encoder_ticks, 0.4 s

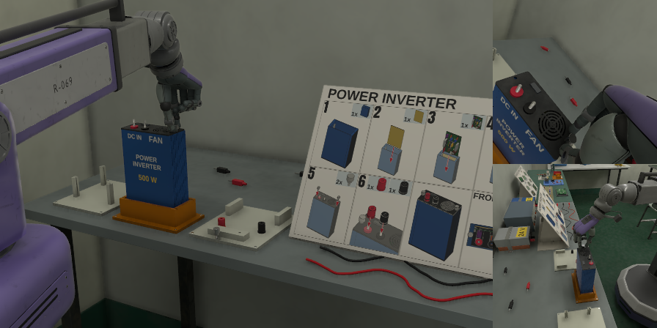R joints 7 94 106 1 -57 -1, 744 -63 210, 0 0 -100, 100 -10 0, 3, tips 15 31 122, 16 63 122, 7 36 86, -9 31 79, -18 32 69. Torso joints 628. Base. Camera -546 -453 535, 94 18 -29, 18 -98 -2
2124,3118,106,2057,1398,2035,3,15,31,122,16,63,122,7,36,86,-9,31,79,-18,32,69,628,0,0,2048

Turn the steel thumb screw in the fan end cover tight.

2124,3118,105,2056,1398,2035,13,15,25,122,16,70,122,7,36,87,-9,31,78,-18,32,71,628,0,0,2048
